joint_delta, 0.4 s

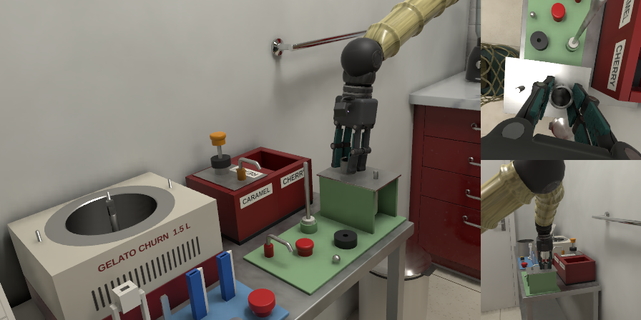R joints 128 31 61 123 114 58 3, 574 15 141, 4 17 -98, 97 -23 0, 34. Torso joints 476. Camera 117 805 496, 67 -65 -34, -72 -69 -10

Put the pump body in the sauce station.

R514506516490527521486489
